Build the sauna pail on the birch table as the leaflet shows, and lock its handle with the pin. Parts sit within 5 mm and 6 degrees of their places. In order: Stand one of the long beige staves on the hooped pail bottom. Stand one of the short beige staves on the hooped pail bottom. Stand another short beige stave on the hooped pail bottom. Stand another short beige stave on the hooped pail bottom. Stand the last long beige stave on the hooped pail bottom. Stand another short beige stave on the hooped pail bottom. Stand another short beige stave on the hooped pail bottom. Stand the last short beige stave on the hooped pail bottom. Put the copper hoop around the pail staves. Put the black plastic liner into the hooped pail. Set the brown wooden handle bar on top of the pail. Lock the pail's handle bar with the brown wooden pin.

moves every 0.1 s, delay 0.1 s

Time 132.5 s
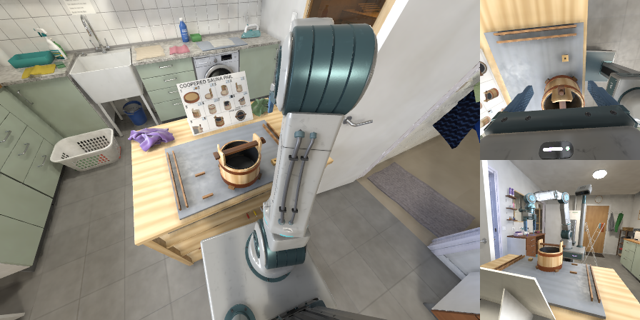C551 R537602387499600499540500408110e521522303 E482551

hold
hold
hold
hold
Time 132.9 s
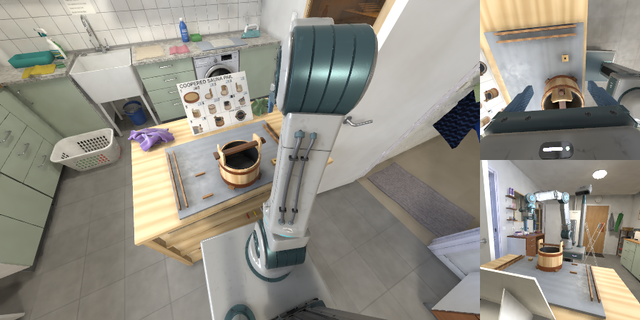C551 R537602387499600499540500408110e521522303 E482551

hold
hold
hold
hold
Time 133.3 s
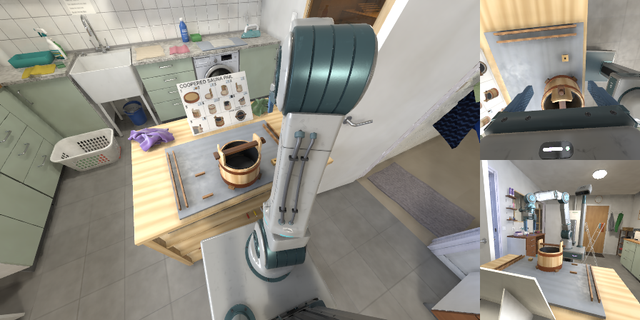C551 R537602387499600499540500408110e521522303 E482551

done
